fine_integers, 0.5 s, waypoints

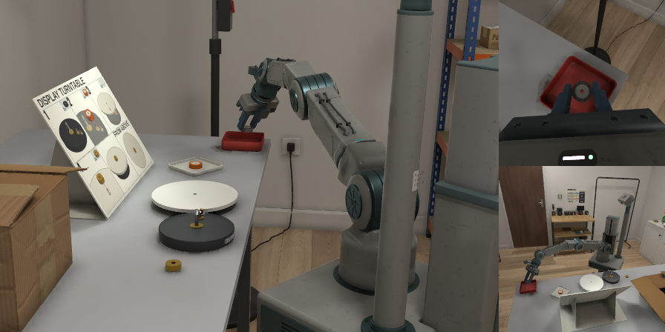R 819 -367 67, 59 -12 -80, -20 -98 0, 34. Base. Camera -662 1036 580, 69 -66 -30, -69 -73 2
81917,-36706,6681,29038,-2900,9678,3402,0,0,0

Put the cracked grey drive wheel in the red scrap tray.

83375,-36038,1797,29018,-2902,9720,18,1,4,-1
